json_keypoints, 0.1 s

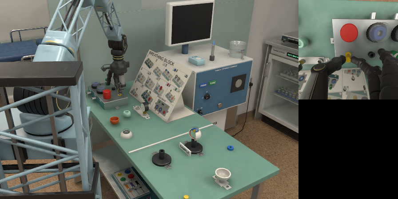R 770 -189 96, 5 2 -100, 91 41 5, 12, tips 0 -19 175, 30 95 176, 0 17 177, -30 97 176. Base. Camera -779 -287 790, 89 -4 -45, -5 -100 0
{"arm": {"points": [763.5, -191.3, 216.0, 755.2, -196.0, 95.4, 784.1, -182.8, 97.1], "thumb": [0.0, -18.6, 175.2], "index": [30.3, 95.3, 176.3], "middle": [0.0, 16.5, 177.3], "ring": [-30.3, 97.2, 175.7]}, "base": [0.0, 0.0, 0.000]}

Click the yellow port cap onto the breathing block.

{"arm": {"points": [765.5, -192.2, 205.9, 762.7, -194.5, 85.5, 780.9, -186.3, 86.6], "thumb": [0.0, -6.5, 170.2], "index": [30.3, 95.2, 176.4], "middle": [0.0, -2.7, 169.0], "ring": [-30.3, 96.8, 175.9]}}
